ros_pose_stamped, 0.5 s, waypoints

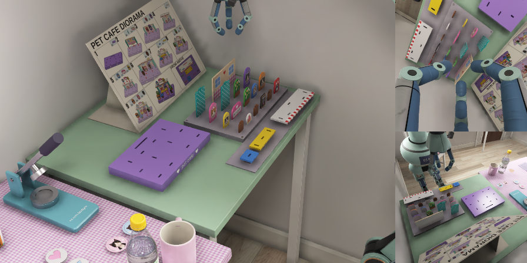R 563 -145 289, 1 0 -100, 99 -14 1, 33, tips 0 -25 147, 22 12 146, -21 12 146. Base. Camera 93 1274 981, 31 -76 -57, -93 -35 -4
pose: {position: {x: 0.5627, y: -0.1452, z: 0.2889}, orientation: {x: 0.755, y: 0.656, z: 0.002, w: 0.002}}
gripper: {position: 0.0334}
thumb: {thumb_x: 0.0000, thumb_y: -0.0246, thumb_z: 0.1466}
index: {index_x: 0.0216, index_y: 0.0125, index_z: 0.1461}
middle: {middle_x: -0.0213, middle_y: 0.0124, middle_z: 0.1465}
base: {forward: 0.0000, left: 0.0000, turn_left: 0.000}

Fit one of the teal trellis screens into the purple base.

pose: {position: {x: 0.5632, y: -0.1453, z: 0.2887}, orientation: {x: 0.754, y: 0.657, z: 0.002, w: 0.002}}
gripper: {position: 0.0338}
thumb: {thumb_x: 0.0000, thumb_y: -0.0248, thumb_z: 0.1467}
index: {index_x: 0.0219, index_y: 0.0127, index_z: 0.1462}
middle: {middle_x: -0.0219, middle_y: 0.0130, middle_z: 0.1462}
base: {forward: 0.0472, left: 0.0115, turn_left: 0.000}
